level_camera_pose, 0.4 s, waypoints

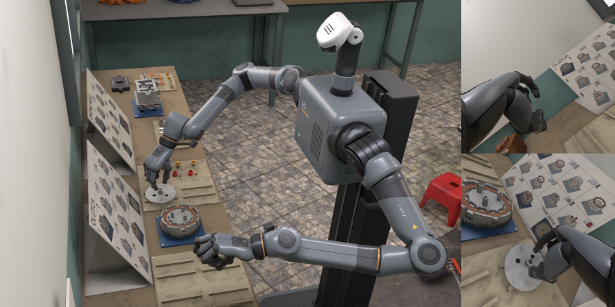R -210 1095 1443, 0 100 -1, -68 -1 -73, 18, tips 17 23 124, 26 70 125, 6 44 75, -13 40 66. L -34 956 936, -65 75 -4, 75 66 5, 13, tips 17 -26 108, 26 -67 110, 6 -44 75, -13 -40 67. Base. Camera 1154, 2 55 83, 100 -4 0
R447774611500600499432499427018t500500500i500500500m500500500r500500500 L491739484435575496575566505013t500500500i500500500m500500500r500500500 B500500500

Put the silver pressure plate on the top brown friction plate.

R448779611500600499431499428017i500501500 Lr500500499
